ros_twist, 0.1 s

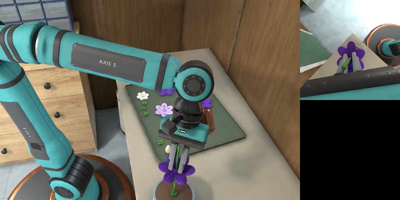R 335 -325 205, -29 -31 -91, -71 71 -1, 14. Camera 129 -660 785, 28 68 -67, 93 -38 -1

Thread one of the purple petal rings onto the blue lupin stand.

twist: {linear: {x: -0.001, y: 0.000, z: -0.192}, angular: {x: 0.00, y: 0.00, z: 0.00}}
gripper: {position: 0.013}
